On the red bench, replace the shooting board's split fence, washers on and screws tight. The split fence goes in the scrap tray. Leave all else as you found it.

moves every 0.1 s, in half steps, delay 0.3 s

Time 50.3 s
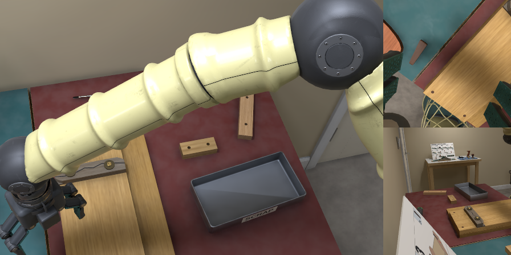C555 R453727348501600500576500564112e552602357

E496500
E477500
E446500
E413500
E391500
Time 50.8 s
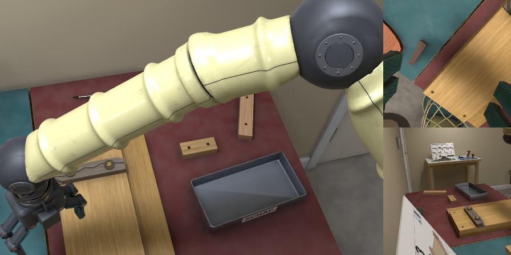C555 R453727348501600500576500564112e552602357

E384500
E396500
E424500
hold
hold
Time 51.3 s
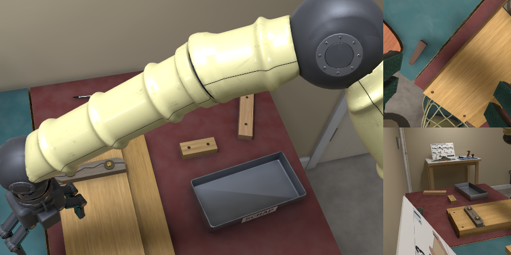C555 R453727348501600500576500564112e552602357

hold
hold
hold
hold
hold
hold
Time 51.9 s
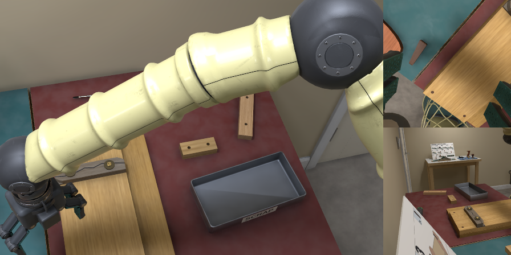C555 R453727348501600500576500564112e552602357

R502500504502500501468
R509504526502494501500
R516508550500488500500
R524512576500482500500
R530514593500478500500e536520567
R531514594500478500500e538524571
R532516596500478500500
R530514595500478503500
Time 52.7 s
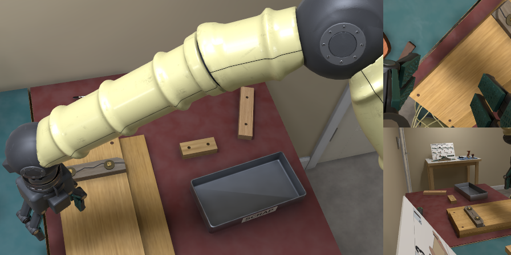C555 R455729356500600500572500569080e556603363

R530514595500478507500
R530514595500478510500e556526567
R531516598500476510500e557532568
R531514598501476508500e555532561
R529514597503478510500e555532557
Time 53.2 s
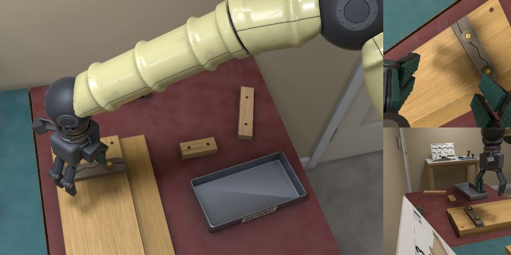C555 R463733383498600500556501583080e567610382

R530514593503478510500e555536554
R530514595503478510500
R531514598503478510500
R532516596503478510500
R530516595503478510500e552550547
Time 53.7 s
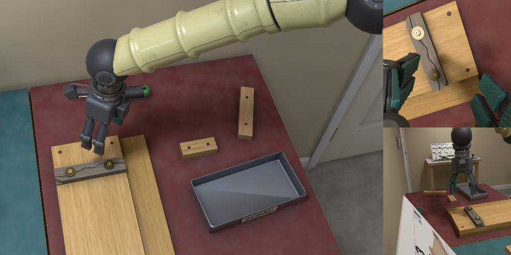C555 R472737410489599499535505593080e583620400

R529514594503478510500e550552543
R531514598505478511500e546550538
R530514595506478509500e544550534
R530516595506480509500
R528514591505480511500
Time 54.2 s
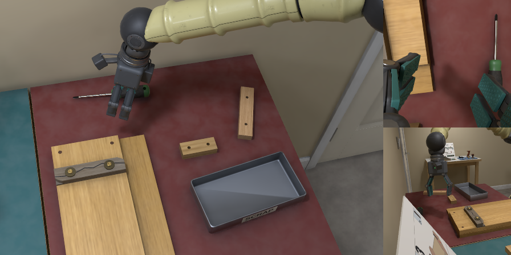C555 R481742439480598497511505599080e597633413

R525512579505482511500
R520508561506486509500
R510504531
hold
R498498496502500501500
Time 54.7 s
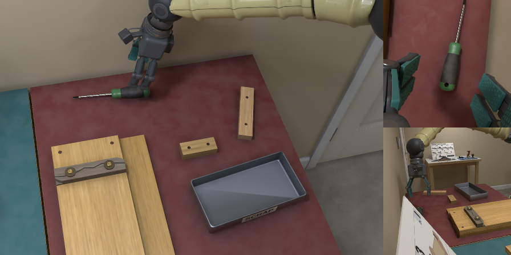C555 R489746465472596496491502600080e607647421

hold
R498504499500500500480
R490524493
R480548486500498500500e482530502
R472570480e473544503
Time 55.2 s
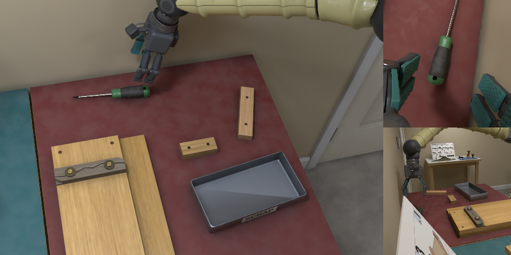C555 R490747469469595496487500599080e609649422

R471580479500498500500
R476568485
R481550492502498501500
R492524497
R498508499
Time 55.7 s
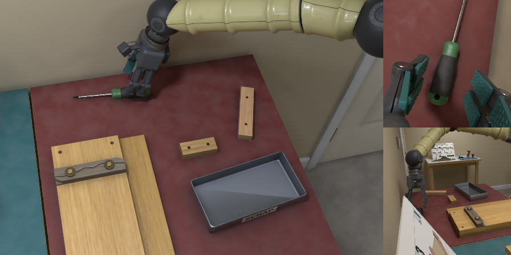C555 R485761465470595495486500599060e602657422

hold
R498498499500500500460
R500498497500500500460
R501498498500500500460
R500498500500500500460
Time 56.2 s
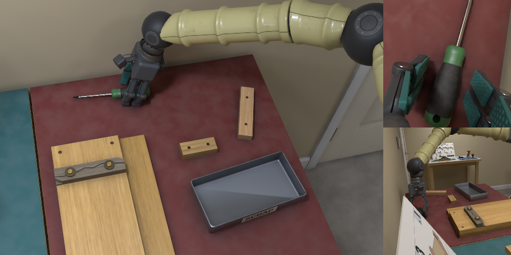C555 R482768465469595496485500599060e599662422

R500500500500500500490
R498500499500500500490
R500500500500500500490
hold
hold
hold
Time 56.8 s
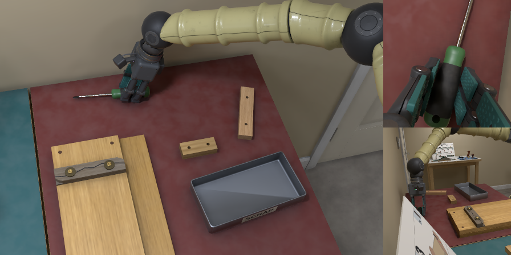C555 R482768464469595496485500599032e599661422

hold
R500472500
R502446497
R515428489503498492500e513450495
R531430480506496482500
R545436475507494473500
R552444468508494469500
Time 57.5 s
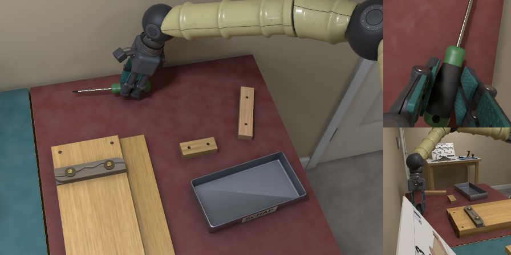C555 R483761464470595496485499599032e600658421

R556448464510492465500
R554450462511492464500
R550452462511492464500e483438468
R546454459510494465500
R545456461510494465500
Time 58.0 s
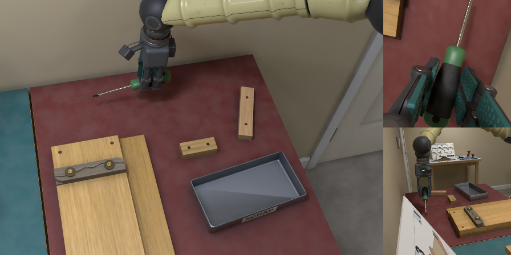C555 R496745457495600504478495597032e601638416

R542456459510492465500
R540458457511492464500
R539460456511494464500e465458460
R535464454510494465500
R535468454510492465500
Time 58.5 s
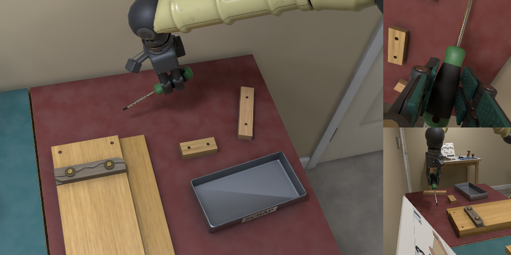C555 R509732446526595515469493595032e596621406

R534468453511492464500
R530470450511494464500e454474457
R529474449510494465500
R528482451510494465500
R519494457510494465500
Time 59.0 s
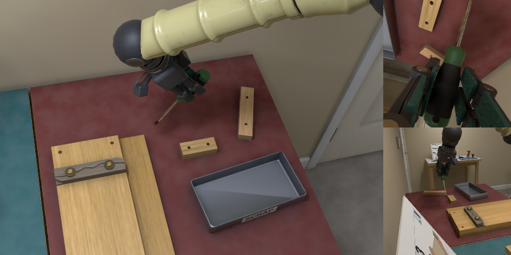C555 R519723434553580528461494592032e587609395

R504508463510494468500
R490526476509494474500e436530476
R484532488506496482500e447538489
R489522495503498490500
hold
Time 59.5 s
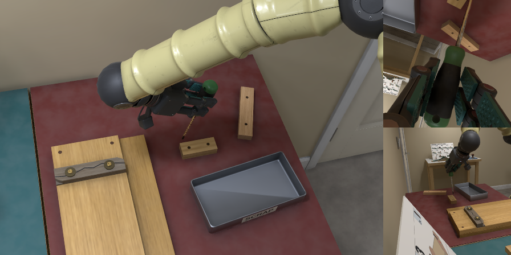C555 R524721423572558539454498589032e572606383

hold
R500498500
R502502501
R513506507500496500500
R523508509500492500500
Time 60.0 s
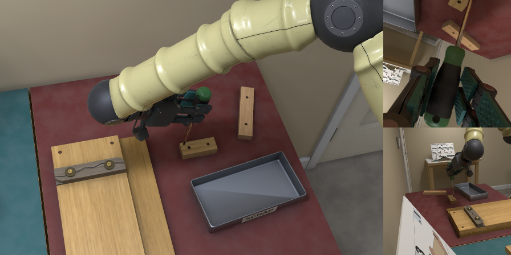C555 R522725422575552541452500588032e565612381

R521512508
R512518504498496499500
R502524501
R495526497e490520507
R495526497e490520507
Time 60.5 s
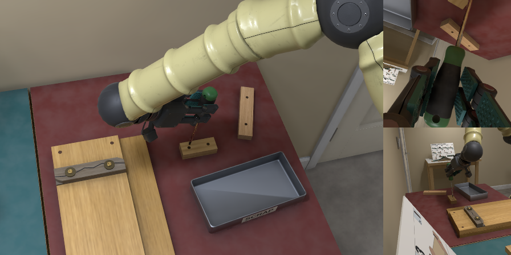C555 R526727424573553543449500586032e567611382

R497524498e489518505
R498516499
hold
hold
R500504500500500500528
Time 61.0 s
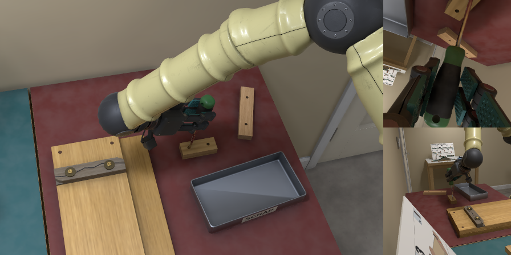C555 R525734423573552544448501586032e564615384

hold
hold
hold
hold
hold
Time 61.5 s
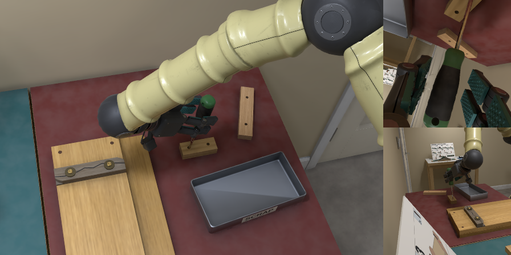C555 R525735423573552544448501586060e564616384

R500498500495500507500
R502496501488498521500
R506496502483496527500
R509496501480494528500e580476540
R503496502481494530500e587480543
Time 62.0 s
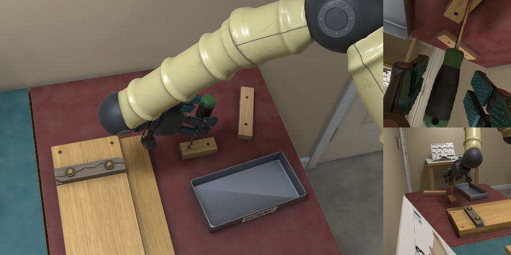C555 R525735423571556543448501585060e565615384

R503498502481496530500
R506496502479496529500
R505494503479496529500
R505496503481496530500
R503496502481496530500e595508539
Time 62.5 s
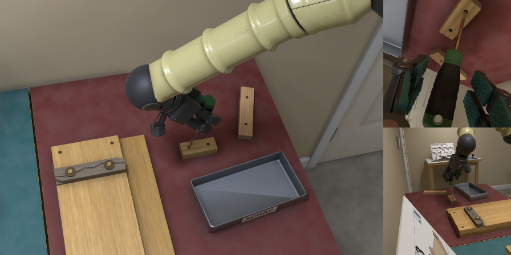C555 R526734424550580533444501583060e586609394

R504494501482496529500
R506494502482496529500
R504496501479494529500
R503496502479494529500e595534536
R505496503479496529500
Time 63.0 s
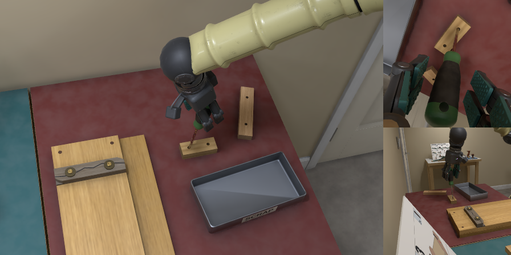C555 R527732425524595518440500580060e610609404

R506498502479496529500
R504496501481496530500
R503494502482496529500e585554526
R502496501485496521500
R502500501492498511500
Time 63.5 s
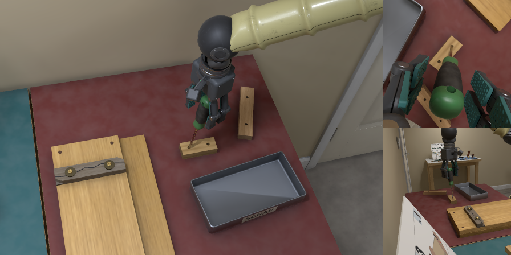C555 R529731425499600501437498578060e635618413

hold
hold
hold
hold
R497500498500500497500
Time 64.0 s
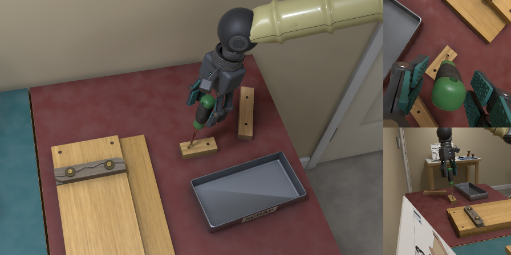C555 R529731426483598491436496576060e649626417

R493498495500500497460
R493498495500500497460
R500498497500500500460
R500500500500500500468
R500500500
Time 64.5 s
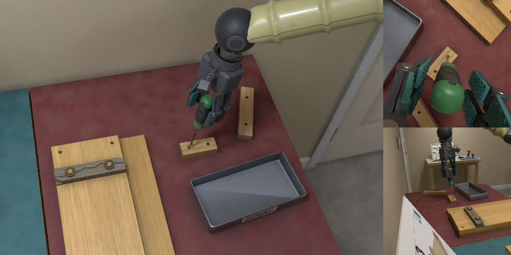C555 R528730425485598491436497576044e647626416

R500500500
hold
hold
hold
hold
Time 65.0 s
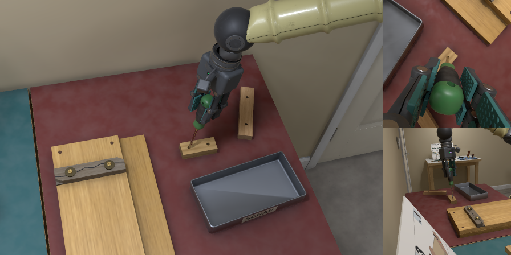C555 R528730425485598490436498576031e647626416

R502484501
R503464500
R489442492503506492500
R470428481508514486500e451442472
R448424470511520478500e419428462
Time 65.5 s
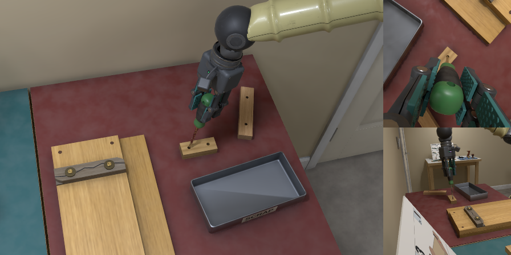C555 R528728425485598490436497577031e647625416

R432430464511526478500e397428456
R419454462508528486500e392448462
R409480462505530493500e394472469
R404498463501532498500
R399502460499534502500
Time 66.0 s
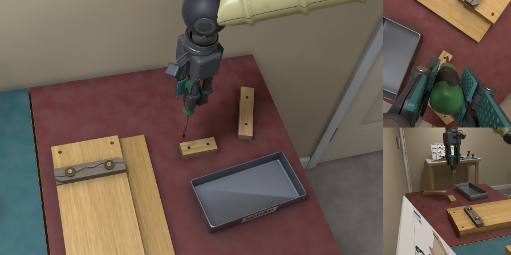C555 R516710419499600499450500587031e632610408

R400500458499532502500
R401500459502532501500e404502469
R411508466502532501500
R430514474499538502500
R460508484500566503500
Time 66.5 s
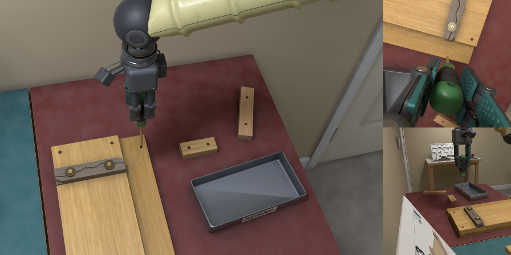C555 R492709409501600500476501597031e603605399

R489502495500594503500e473468459
R501496498500606503500e481464457
R503498500500606500500
R502498501500608500500
R500498500500608500500e471466445
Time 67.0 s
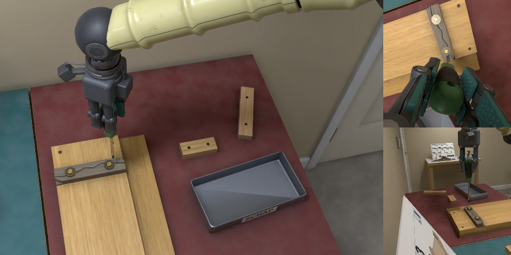C555 R477711403500600500541500591031e585603389

R501498498500608500500
R500498500500608500500e464474440
R500500500500608500500
R498498499500608500500
R498498499500608500500e459482434
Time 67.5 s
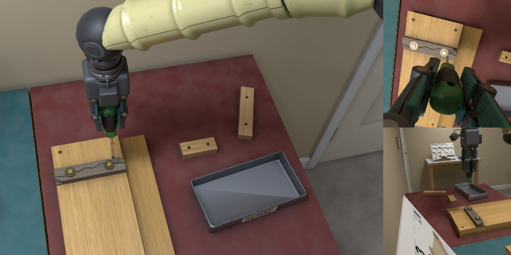C555 R477711403500600500598500521031e577593373

R500498500500606500500
R503500500500608500500
R501498498500600500500e462496436
R498498499503562500500
R500498500503522500500
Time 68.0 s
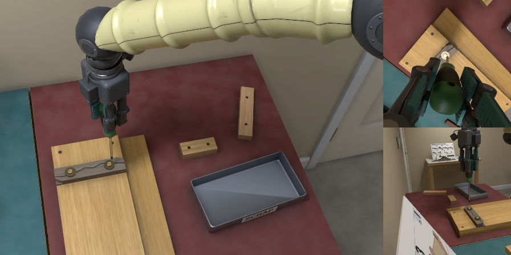C555 R477711403500600500559500419031e566588355

R502500501500504500500
R502500501
hold
hold
hold
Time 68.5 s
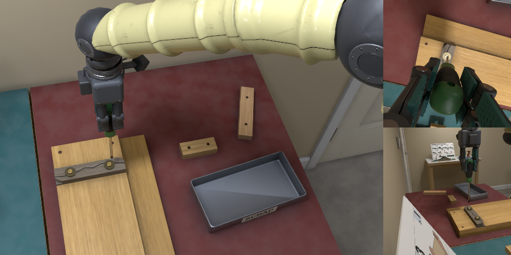C555 R477711403500600500524500403031e560588346

hold
R494502498499498502500
R488508499499496502500
R491516499
R497524498
R500528500
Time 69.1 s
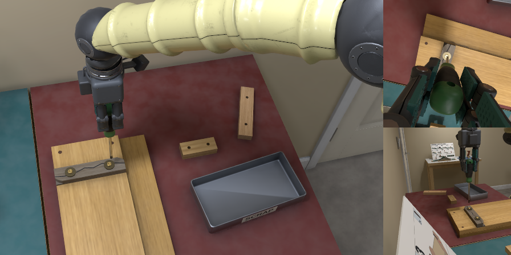C555 R477711403500600500524500403031e560588346

R500528500500492500500
R500518500500456500500e513508537
R498512499500418500500e531506559
R499512502500400500500e537512568
R499512502497396500500e539518572
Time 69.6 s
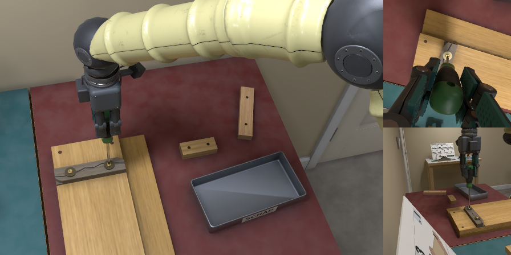C555 R475717403500600500528500404031e558591348

R499512502497396500500e539522572
R498512499500396500500e538524571
R498512499500396500500
R498512499497398500500
R500512500497396500500
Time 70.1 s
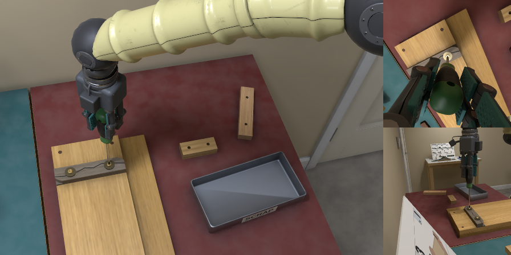C555 R475717403500600501588500453031e567593364

R500512500498396499500e532538565
R501512498498396499500e531542564
R501512498498398499500e529542560
R503512500498398499500
R502512501498396499500
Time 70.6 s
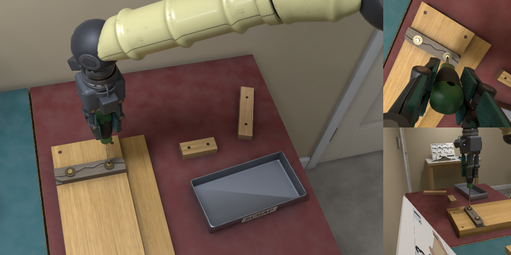C555 R474717403500600501588500548031e576600380

R502512501498396499500e522544548
R503512500500396500500e522544545
R502512501500396500500e520544541
R503512502500396500500e518546540
R502512501502396501500e516544536
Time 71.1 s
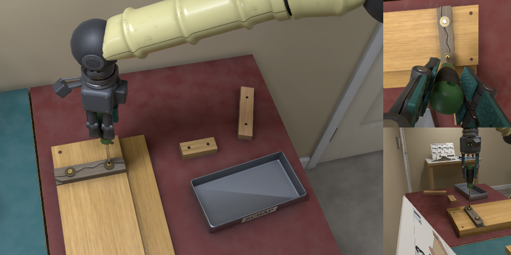C555 R474717402500600500510500600031e584609393

R502512501502396501500e514542532
R500512503502396501500e512542531
R500512503502398501500e513540529
R500512503502398501500e511538525
R499512504500396503500e511540525
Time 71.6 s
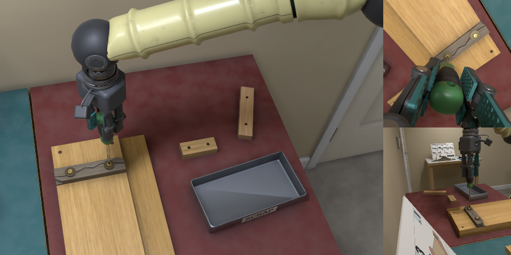C555 R475717402500600500416500554031e588620403

R498512503500396503500e511538523
R499512502500396503500e509536521
R499512502500396503500e510536520
R497512500499396502500e509538519
R497512500499396502500e509538519
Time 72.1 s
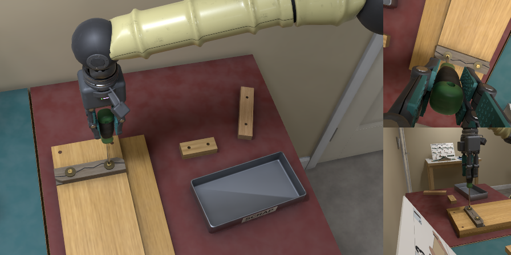C555 R475717402501600500408501460031e591629409

R497512500499404502500e507534517
R498512499498440503500
hold
hold
R498512499
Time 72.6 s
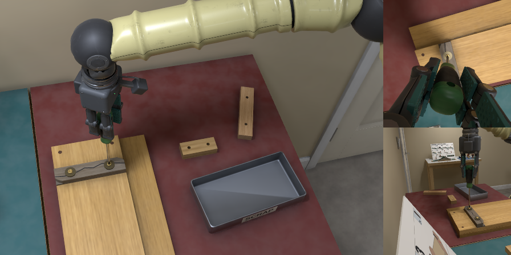C555 R475717402501600501472501404031e592637413

R498508499499502502500
R498490499499516502500
R498472499498536503500
R498470499498566503500e504474491
R501484498500590500500e498474489
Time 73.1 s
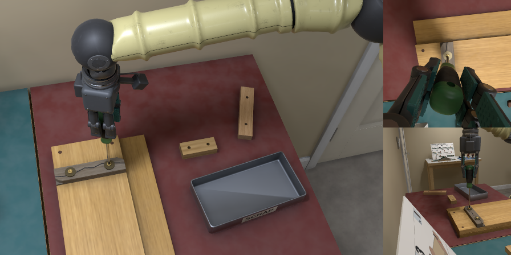C555 R475717402501600501488501401031e592638413

R500498500498600499500e493472485
R499500502500602500500
R500498500500604500500e493468483
R500496497500604500500
R500500500500602500500e492468480
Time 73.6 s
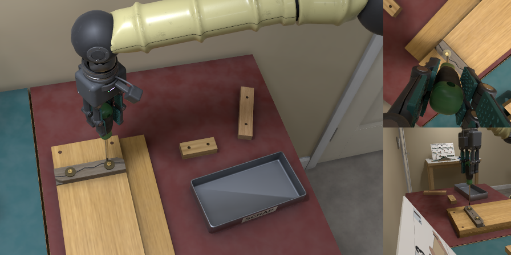C555 R475713403500600499423500437031e593631410

R499500502500604500500
R500498500499604502500e490466476
R501496498500606500500
R501498498498608499500e485464472
R498498499500608500500
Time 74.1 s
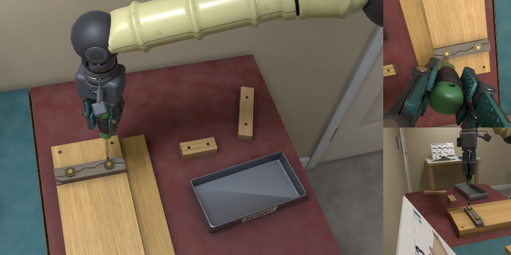C555 R475713403500600500402500521031e590621404

R499500502500608500500e484462467
R500498500500608500500
R500498500500608500500e482462460
R500498500500608500500
R500498500500608500500
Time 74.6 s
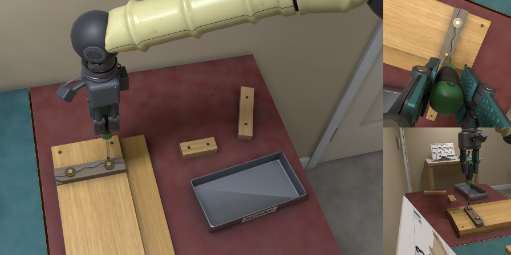C555 R475713403500600500469500595031e587611396

R498498499500608500500e474464450
R500498497500608500500
R500498500500608500500
R500498500499608502500e468470445
R500500500500606500500
